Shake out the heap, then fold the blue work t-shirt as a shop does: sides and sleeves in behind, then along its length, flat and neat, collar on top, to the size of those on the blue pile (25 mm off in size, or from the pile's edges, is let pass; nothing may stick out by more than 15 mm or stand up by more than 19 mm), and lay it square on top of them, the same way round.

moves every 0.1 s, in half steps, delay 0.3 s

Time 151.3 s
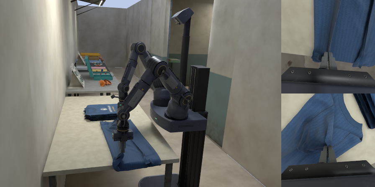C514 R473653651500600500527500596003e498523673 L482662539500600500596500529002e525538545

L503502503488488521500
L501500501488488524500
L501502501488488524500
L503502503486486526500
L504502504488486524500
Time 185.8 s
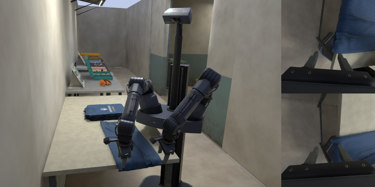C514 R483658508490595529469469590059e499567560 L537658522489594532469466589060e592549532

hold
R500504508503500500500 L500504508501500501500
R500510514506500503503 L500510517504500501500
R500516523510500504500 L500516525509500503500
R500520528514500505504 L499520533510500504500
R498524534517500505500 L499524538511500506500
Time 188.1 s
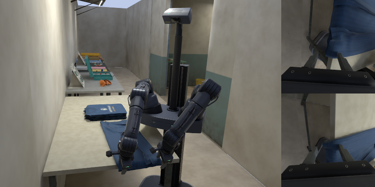C514 R483675521482585550472447580065e502584557 L536674535484588545471452583060e592562526

L500506500
L500506503
L501508501
L501508501
L500506500
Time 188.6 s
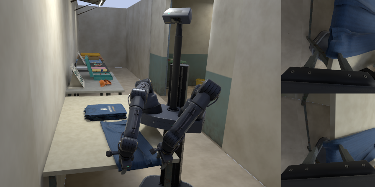C514 R483675521482585550472447580065e502584557 L536675535484588545471452583060e591563526

L499506501
L500508503
L501506501
L501500501
hold
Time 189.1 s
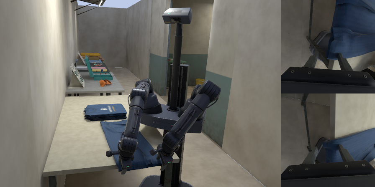C514 R483675521482585550472447580065e502584557 L536677535484588546471452583060e591564526

hold
hold
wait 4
R500502503
R500504503
R501506501
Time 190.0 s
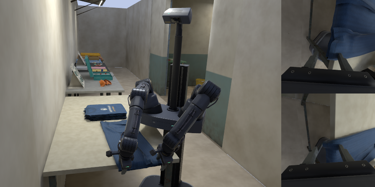C514 R483675521482585550472447580065e502584557 L536677535484587546471452582060e591565525

R500506500
R500506500
R500508503
R500508503
R500508503
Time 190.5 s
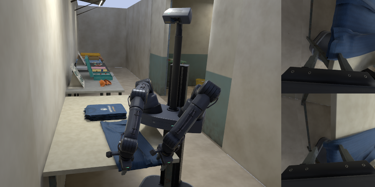C514 R482676521482585550472447580065e502585557 L536677535484588546471452582060e591565526

R501506501
R501506501
R501506501
R499508501
R500500503
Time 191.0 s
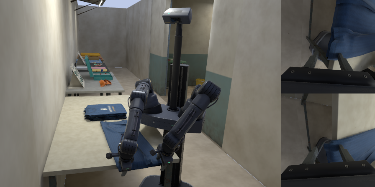C514 R483677521482585550472447580065e502586557 L536677535484588546471452583060e591565526

hold
R501500501
hold
hold
hold
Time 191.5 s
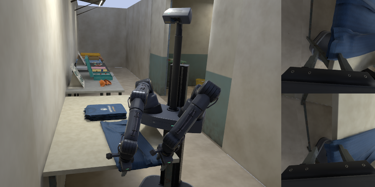C514 R483678521482585550472447580065e502587557 L536677535484587546471452582060e591565525

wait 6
R499500501500500500493 L500500503500500500493
R499498504 L499498504
R499498507500500500486 L499496507500500500486
R497496509 L497496509
R497496509500500500480 L497496509500500500481
R499496507 L499498507
R500498508499500499492 L499498507499500499493
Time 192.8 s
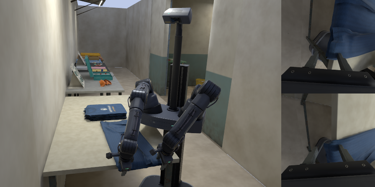C514 R482677521482585550472447580057e502586557 L536676535484587546471451582050e591564526

R499498510 L499498510
R499498510500500500493 L497498511500500500492
R497498509 L497498509
R497500509499500501493 L499500507500500500493
R497498509 L497498509
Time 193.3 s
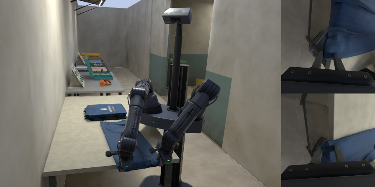C514 R482676523483585550472447580031e502582558 L535675537484587546471451582026e591563526

R499498510499500499492 L497498509497500500493
R499498510 L497498509
R499498510500500500492 L499498510500500500494
R497496511500500500492 L499496510500500500494
R496498513
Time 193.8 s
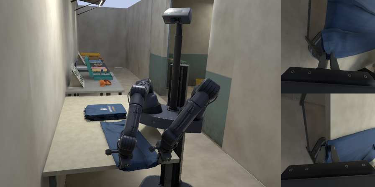C514 R481674525482585550472447580015e502579558 L535674539484588546471452583011e590562527

R497498511 L499502507
R497498509
L499502507500500500490
hold
hold
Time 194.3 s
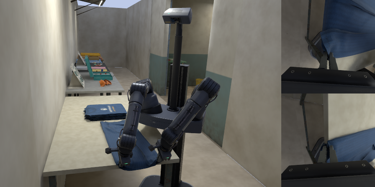C514 R481674526483585549472448581008e502576558 L534673540483588545471452583005e590560527

R499498507 L499500507
R499496507 L499498507
R497496509
L500500508
R497498509 L500498508
L499498507
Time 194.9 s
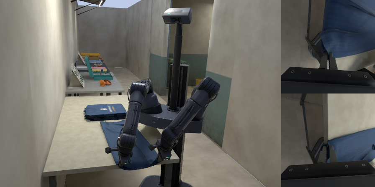C514 R481673526483585549472448581008e502575558 L534673540483588545471452583004e590560527

R497496509
L499500504
L499498504
R497498509
R499492510 L499494507
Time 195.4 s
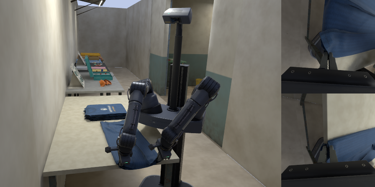C514 R481672526483586549472448581008e501574559 L534672540483588545471452583003e590559527

R499486510 L499488507
R499482510 L500480506
R497478506 L500478503
R500474503 L500476503
R500476503 L500478503
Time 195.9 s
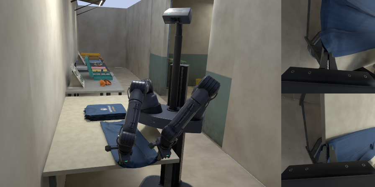C514 R480671527483585549472448580006e501573559 L534670541483588545471452583003e591558528

R500486503 L500486503
R500496503
hold
hold
hold
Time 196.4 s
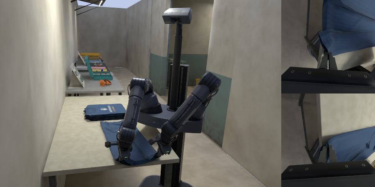C514 R480666528483585550472447580006e502569560 L534666541483588545471452583003e592554529

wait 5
R500510503
R500522503
R500528506
R501524504500500500504
R500514503
hold
hold
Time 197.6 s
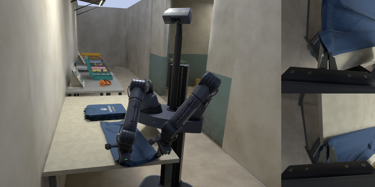C514 R480669528482585550472447580006e501571559 L534666541483588545471452583003e592554529

R500500503499500501495
R500500503500500500495
R501500501500500500495
hold
hold
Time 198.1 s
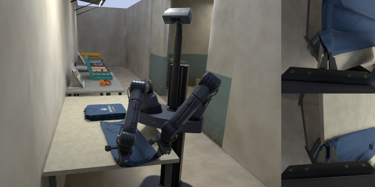C514 R480671528482585550472447580010e501572559 L534666541483588545471452583003e592554529

hold
hold
R500500503500500500490
hold
hold
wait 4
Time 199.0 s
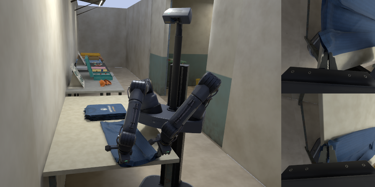C514 R480671528482585550472447580005e502572559 L534666541483588545471452583003e592554529

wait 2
R499490501496500499500 L499490504499500499500
R499478504493500499500 L496478510496500499500
R496462507490500496500 L495464517491500497500
R496450510487500496500 L493456521489500494500
R494440511484500493500 L490448524487502493500
R495436514482500493500 L488442527486502495500
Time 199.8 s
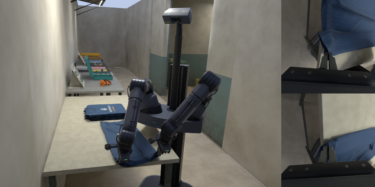C514 R480669528483586548472449581005e501569560 L534664542484588544471453583003e591552531

R492436517482500493500 L486442528484500496500
R490436521482500493500 L486440528483500495500
R488438524483500495500 L486442531484500493500
R485440527483500495500 L486444531484500493500
R485442530483500495500 L485444533483500495500
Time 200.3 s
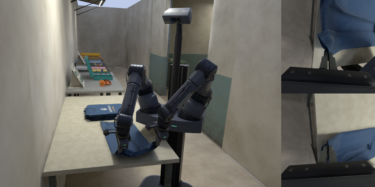C514 R478654531488593535469462587005e498549568 L531650548488594533469465588003e588537541

R483444534482500493500 L482446536483500495500
R481446537482500493500 L479448538483500495500
R479450538482500493500 L479452538484500493500
R479456538483500495500 L479456538486500495500
R482462536486500495500 L482462536487500496500
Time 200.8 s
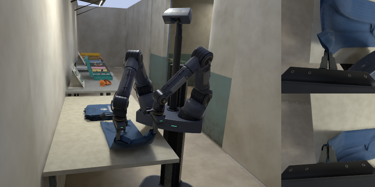C514 R474639538493598520468479592004e493530584 L527635556493598519468480592003e585523556

R485470527490500496500 L486472528489500497500
R489478520491500497500 L492480520491500497500
R494488511 L496488513
hold
hold
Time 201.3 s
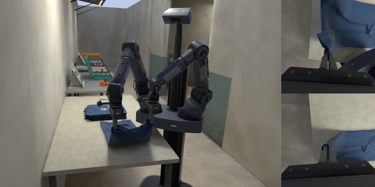C514 R469628547498600507467493594004e487519600 L522625564497600507467493594003e583516569

hold
hold
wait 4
B498499500
B492494500
B483488500
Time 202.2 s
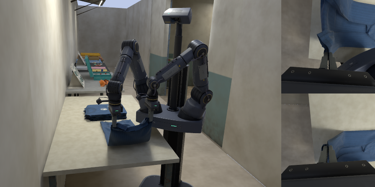C514 R469627548498600505467495594004e486518603 L521623566498600505467495594003e582516570

L499500504 B474482500
B466476500
B460471500
B453466499
B448463499
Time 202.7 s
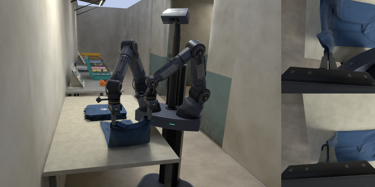C514 R466627558498600505467495594004e485518611 L519623575498600505467495594003e581516578

B444460500
B442459500
B442459499
B444460499
B446461500
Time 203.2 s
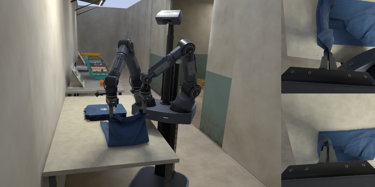C514 R458627588498600505467495594004e477518640 L511623606498600505467495594003e573516607

B450464500
B457469499
B464474499
B470479500
B478485500
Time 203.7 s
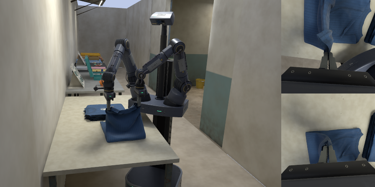C514 R449627622498600504467495594004e468518674 L502623639498600505467495594003e564516641

B488491500
hold
hold
hold
hold
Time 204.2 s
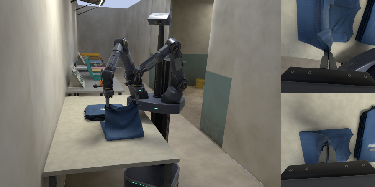C514 R446627636498600504467495594004e464518690 L498623653498600505467495594003e560516657

hold
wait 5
R501500499 L501500499 B499500500
R503500497 L503500497 B498499500
R503500494 L503500494 B497498500
R504500490 L504500490 B495496500
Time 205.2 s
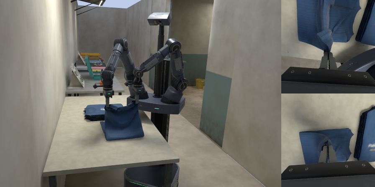C514 R446627635498600505467495594004e464518690 L498623653498600505467495594003e560516657

R504500484 L504500484 B493496500
R505500483 L505500483 B492495500
R505500480 L505500480 B491494500
R505500477 L505500477 B490493500
R505500474 L505500474 B488493500
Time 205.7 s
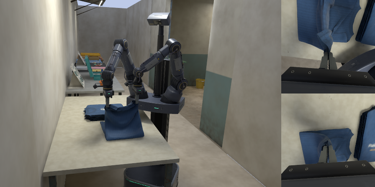C514 R446627635498600505467495594004e464519691 L498623652498600505467495594003e560516658

R507500473 L507500473 B487492499
R508498472 L508500472 B487492499
R507500470 L507502470 B486491500
R508500469 L508502469 B486491500
R508500469 L507500467 B485491500
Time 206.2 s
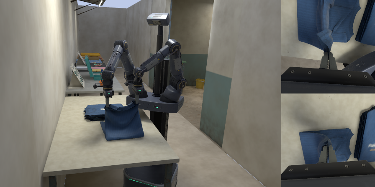C514 R446627635498600505467495594004e463521693 L498623653498600505467495594003e560517662

R508500469 L507500467 B486491500
R507500467 L508500469 B486491500
R507500467 L508500469 B486491500
R507500470 L508500472 B486491500
R507500473 L507500473 B487492500
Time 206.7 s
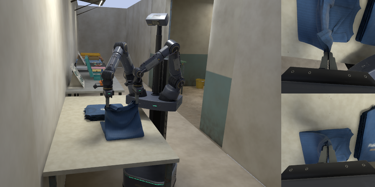C514 R446627635498600505467495594004e463525696 L498623652498600505467495594003e559518667

R507500476 L505500474 B488492500
R507500476 L505500477 B489493499
R507500479 L504500479 B490494500
R504500482 L505500480 B491495500
R504500484 L505500486 B493495500
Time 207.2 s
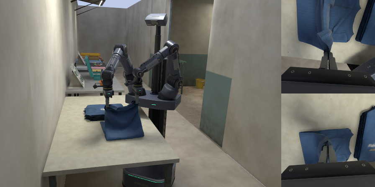C514 R446627635498600505467495594004e462529698 L498623653498600505467495594003e559520673

R503500489 L504500490 B494496500
R503500491 L501500493 B496497500
L503500494 B497498500
L501500499
hold
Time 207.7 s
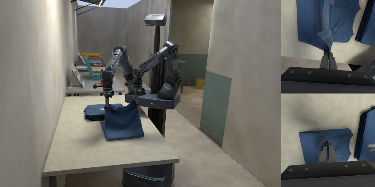C514 R445627635498600505467495594004e462532700 L498623653498600505467495594003e558521676

R501498501
hold
hold
hold
hold
hold
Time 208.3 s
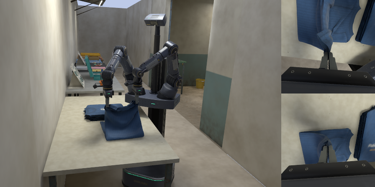C514 R446627636498600505467495594004e462532701 L498623653498600505467495594003e558521676

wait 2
R499504507496500499500 L499506507497500500500
R496510510493500499500 L496512513493500499500
R493516516490500496500 L493518518490500496500
R492520520487500496500 L490522521486500495500
R488524524484500493500 L488528527483500495500
R489524526483500495500 L486530528480500495500
R488528527482500493500 L486532531482500493500
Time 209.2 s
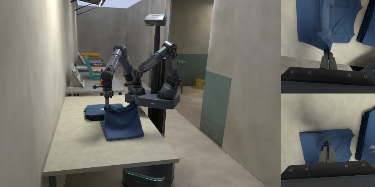C514 R444629638500600500467500595004e461531703 L497626655500600500467500595003e556521678

R489526526482500493500 L486530531482500493500
R486526526483500495500 L488532530483500495500
R488528527483500495500 L488534530480500495500
R489532526483500495500 L488536527483498495500
R489534526483498495500 L486538528483500495500
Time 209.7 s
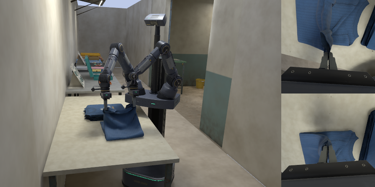C514 R441636644505599485468516593004e454527710 L493634662506599484468517593003e544521685

R489538526483500495500 L488542527484500496500
R489540526484500493500 L490544527484500496500
R492544523486500495500 L492544526487500496500
R490544521486500495500 L490546524487500496500
R492544523486500495500 L492546523486500495500
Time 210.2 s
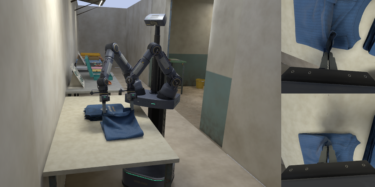C514 R438645650510595470469531590004e444528716 L489644669510595470469532589003e529524696

R490544521486500495500 L492546523486500495500
R493546518489500497500 L493548521490500496500
R495548517493500499500 L493550518493500499500
R497546514496500499500 L495548514
R497540511496500499500 L496544513497500500500
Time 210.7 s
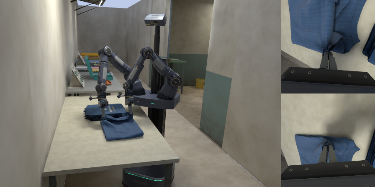C514 R435657655515590459470543585004e429537721 L487656675515590459470544585003e515533709

R497532509 L499536510
R499524507497500500500 L499524507497500500500
L501512504
hold
R501500501
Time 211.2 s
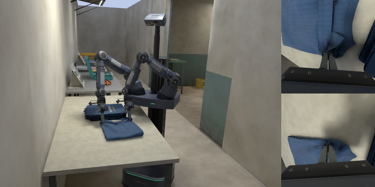C514 R434667658516589456471547583004e419547723 L485667678516588456470547583003e506543715

hold
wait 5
R500504506500500500512 L500504506500500500513
R499506510500500500524 L499508510500500500525
R499508513504500501500 L499508513504500501500
R497506514507500501528 L497506514509500503535
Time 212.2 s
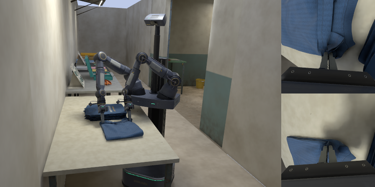C514 R434668659515588456471547583004e418549723 L485668679515588455470547583003e505544716

R497504514510500504500 L497504514510500504500
R495502517511500506500 L495504517513500504500
R497500517514500505500 L497500517514500505500
R496498516514500505500 L496496516514500505500
R497494517517500505500 L496496518516500504500
